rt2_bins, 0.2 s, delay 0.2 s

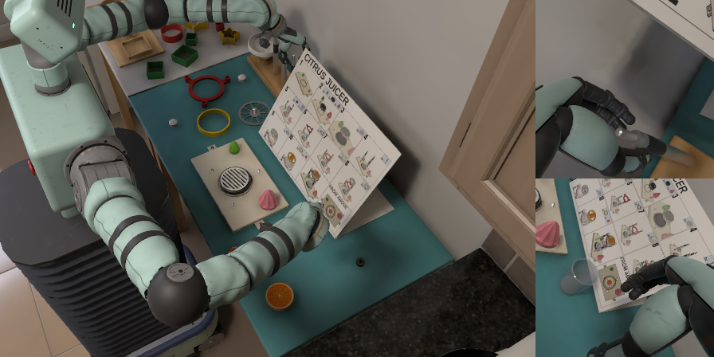R 393 -397 992, 0 1 -100, 76 65 0, 65, tips 12 0 104, 17 78 106, 4 78 105. L 668 129 963, 0 0 -100, -94 34 0, 28, tips 13 -19 104, 18 -60 105, 4 -60 105. Base. Camera 33 -878 1999, 28 52 -81, 88 -48 -1

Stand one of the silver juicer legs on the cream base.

0 128 128 128 128 128 128 49 128 128 128 128 128 128 128 128 128 128 128 121 128 128 128 169 128 128 128 128 128 128 128 128 128 128 128 128
